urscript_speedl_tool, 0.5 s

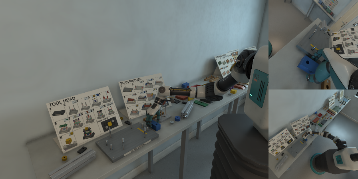R 108 631 1024, 0 100 0, -80 0 -60, 56, tips 15 11 124, 24 82 125, 7 82 125, -10 40 66, -21 39 59. Base. Camera 664, -1 35 94, 100 4 0

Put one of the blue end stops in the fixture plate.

speedl(in_tool([-0.001, 0.000, 0.003, 0.00, 0.00, 0.00]), a=5)
rq_move(135)
set_thumb([0.000, 0.012, 0.000])
set_index([0.000, -0.010, 0.000])
set_middle([0.000, -0.010, 0.000])
set_ring([0.000, 0.000, 0.000])
set_little([0.000, 0.000, 0.000])
set_base([0.000, 0.000, 0.000])
